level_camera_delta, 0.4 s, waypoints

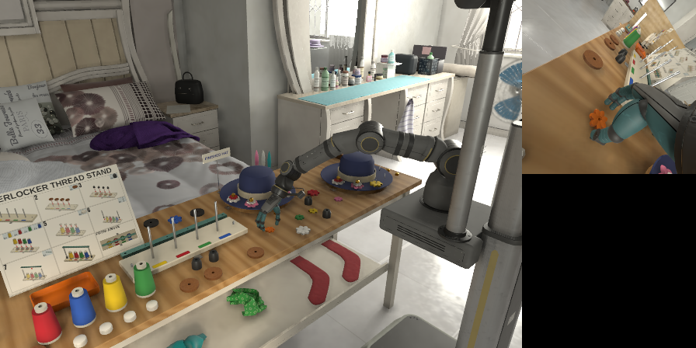R 16 760 1256, 1 100 0, -85 0 -53, 50, tips 13 8 104, 20 71 105, 5 71 105. Base. Camera 784, -1 40 92, 100 2 0

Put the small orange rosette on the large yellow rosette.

R500513500500500500499t500500500i500500500m500500500
